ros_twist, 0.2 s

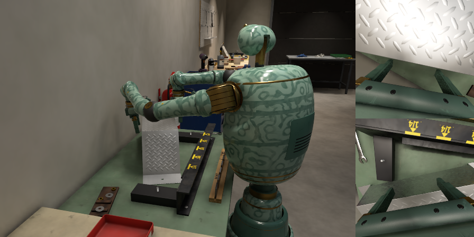R 514 80 199, -1 -2 -100, -84 54 0, 110. L 616 287 160, -7 -14 -99, -83 55 -2, 110. Base. Camera -627 1023 667, 74 -60 -31, -63 -77 0

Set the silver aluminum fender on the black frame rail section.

right_twist: {linear: {x: 0.000, y: 0.000, z: 0.000}, angular: {x: 0.00, y: 0.00, z: 0.00}}
right_gripper: {position: 0.110}
left_twist: {linear: {x: 0.077, y: -0.071, z: 0.023}, angular: {x: 0.04, y: 0.11, z: 0.01}}
left_gripper: {position: 0.110}
cmd_vel: {linear: {x: 0.000, y: 0.000}, angular: {z: 0.00}}
